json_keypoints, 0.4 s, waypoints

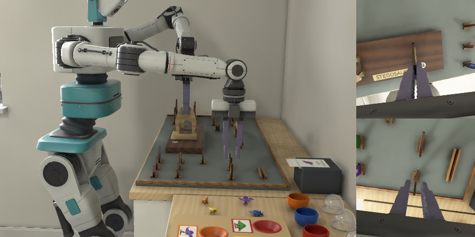R 603 -359 92, 0 -1 -100, 100 7 0, 24. L 416 5 150, 1 -14 -99, 6 -99 14, 5. Base. Camera 612 -1636 466, -13 97 -20, 99 14 1
{"right": {"points": [602.7, -358.2, 211.5, 580.6, -360.4, 91.5, 625.0, -357.2, 91.5]}, "left": {"points": [414.6, 21.7, 268.7, 417.0, -7.8, 151.7, 415.3, 17.3, 148.1]}, "base": [0.0, 0.0, 0.000]}

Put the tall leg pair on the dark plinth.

{"right": {"points": [602.9, -358.8, 212.2, 580.5, -360.4, 92.2, 624.8, -357.2, 92.1]}, "left": {"points": [414.7, 21.9, 268.6, 416.9, -5.1, 151.3, 415.6, 14.7, 148.5]}, "base": [0.0, 0.1, 0.000]}
